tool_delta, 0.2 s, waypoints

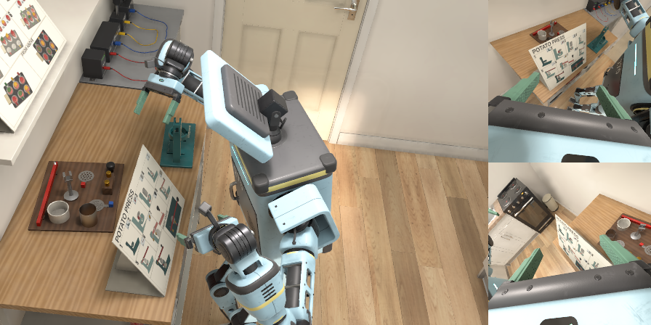R -176 1063 1273, -33 63 -71, -80 22 56, 110. L -2 1089 867, -39 62 68, 84 -5 53, 110. Base. Camera 1533, 7 70 72, 100 -10 0

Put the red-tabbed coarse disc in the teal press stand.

R499499499500500500500 L500502500500500500500 B514525527
